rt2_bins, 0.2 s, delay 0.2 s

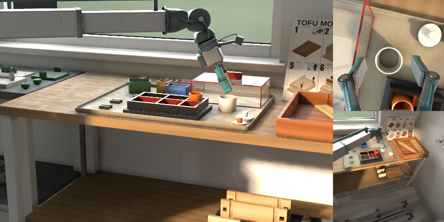R 585 -841 81, 11 -42 -90, -96 -26 1, 77. Base. Camera -1052 -1285 467, 90 36 -27, 37 -93 0

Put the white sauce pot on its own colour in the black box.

0 128 128 122 128 128 128 50 128 128 128
